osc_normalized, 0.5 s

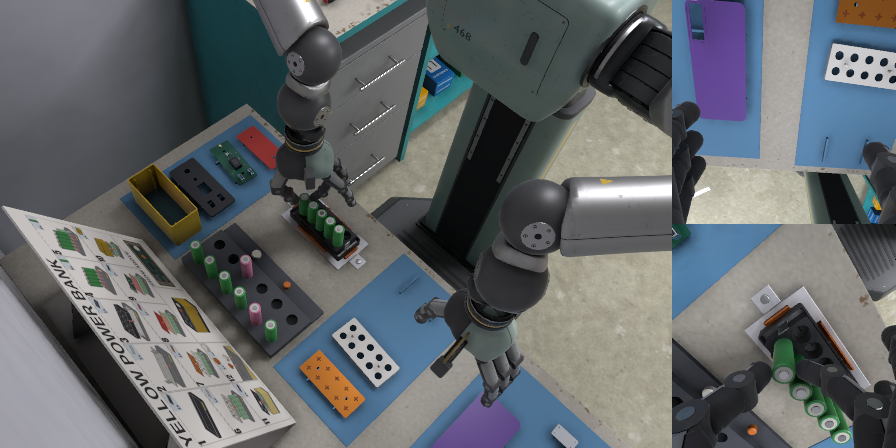R 440 -94 76, -1 2 -100, -84 54 2, 17, tips 0 -19 145, 23 78 145, 0 16 147, -23 78 145. L 490 278 156, 0 0 -100, -1 -100 0, 123, tips 0 71 145, 23 -69 147, 0 -69 147, -23 -69 147. Base. Camera 853 336 968, -40 -34 -85, -72 69 6

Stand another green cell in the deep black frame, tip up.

[0.218, 0.152, 0.170, -0.032, -0.004, -0.058, 0.55, 0.000, -0.023, 0.001, 0.000, 0.135, -0.086, 0.000, 0.036, 0.001, 0.000, 0.135, -0.086, -0.003, -0.001, 0.002, 0.000, 0.000, 0.000, -0.94, 0.000, 0.000, 0.000, 0.000, 0.000, 0.000, 0.000, 0.000, 0.000, 0.000, 0.000, 0.000, 0.000, 0.000, 0.000]
